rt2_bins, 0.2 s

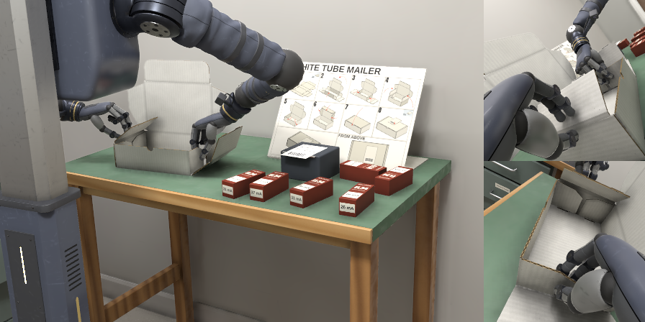R 471 -49 844, -27 14 -95, 12 99 12, 0, tips 14 40 124, 23 51 124, 1 53 126, -10 43 56, -22 42 50. L 465 209 892, 23 -63 -75, -24 70 -67, 17, tips 15 -30 124, 24 -62 125, 6 -63 126, -10 -40 66, -21 -39 59. Base. Camera -1080 -984 1355, 85 44 -28, 45 -89 -4

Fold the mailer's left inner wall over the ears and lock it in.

0 128 128 128 128 128 128 255 128 128 128 128 128 128 128 128 128 128 128 128 128 128 128 127 123 121 140 133 98 207 128 128 128 128 127 128 128 128 128 128 128 128 128 128 128 128 128 128
